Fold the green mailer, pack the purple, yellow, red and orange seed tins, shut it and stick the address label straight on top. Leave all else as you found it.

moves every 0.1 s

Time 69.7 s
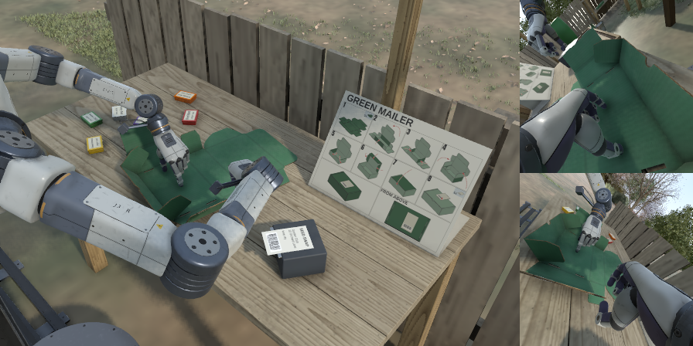C540 R486716483491597522466477591019t517524607i517571608m506543574r490540566l479539560e474657379 L432737526502600500435501576053t515501624i515410626m506456572r490459564l479461559e344663563

R529535530496500499500
R516536526495500498500
R504537523495500498500e497510532
R497537519495500498500
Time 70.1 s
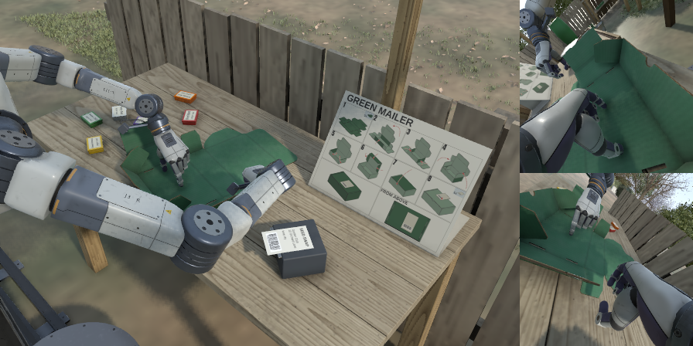C540 R493730493493599516465483592019t517524607i517571608m506543574r490540566l479539560e473664396 L432737527502600500435501576053t516501624i516410626m506456572r490459564l479461559e344663563

R495535516495500498500
R495530512
R497524509
R499514507
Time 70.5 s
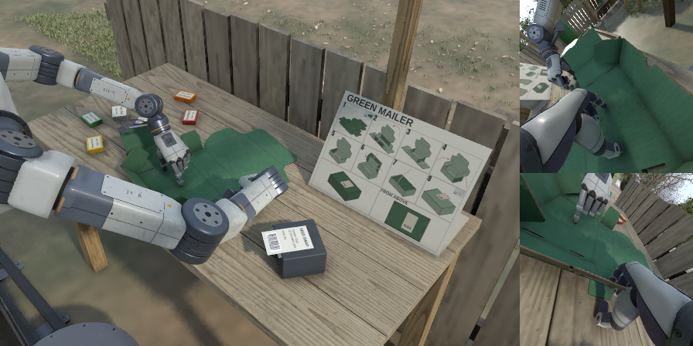C540 R490742498495599511465488593019t517524607i517571608m506543574r490540566l479539560e471668404 L432737527502600500435501576053t516501624i516410626m506456572r490459564l479461559e344663563

R499506508
R499506507
R499506507
R498506507t501499501
